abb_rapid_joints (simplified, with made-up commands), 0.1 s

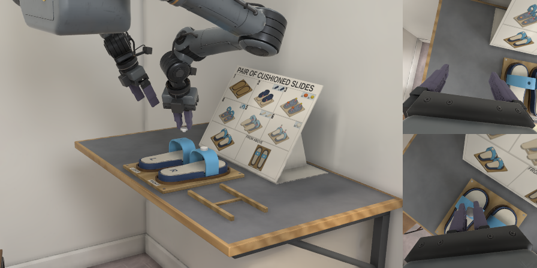R joints 65 10 -102 105 -55 -48 -55, 358 100 931, 34 32 -89, 70 -72 0, 19. L joints -8 79 -28 134 -38 -48 -71, 350 330 963, 47 0 -88, 0 -100 0, 94. Torso joints 541. Base. Camera -494 -1353 1361, 51 82 -26, 85 -53 1
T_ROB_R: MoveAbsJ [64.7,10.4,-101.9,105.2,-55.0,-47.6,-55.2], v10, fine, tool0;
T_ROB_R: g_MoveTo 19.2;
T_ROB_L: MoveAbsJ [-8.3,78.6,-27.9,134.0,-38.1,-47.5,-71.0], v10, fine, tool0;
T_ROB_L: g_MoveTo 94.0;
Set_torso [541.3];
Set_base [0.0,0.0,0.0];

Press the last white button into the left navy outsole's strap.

T_ROB_R: MoveAbsJ [64.1,9.0,-102.7,102.7,-52.9,-47.2,-57.4], v100, fine, tool0;
T_ROB_R: g_MoveTo 0.4;
T_ROB_L: MoveAbsJ [-8.3,78.6,-27.9,134.0,-38.0,-47.4,-71.0], v10, fine, tool0;
Set_base [0.0,0.1,0.0];
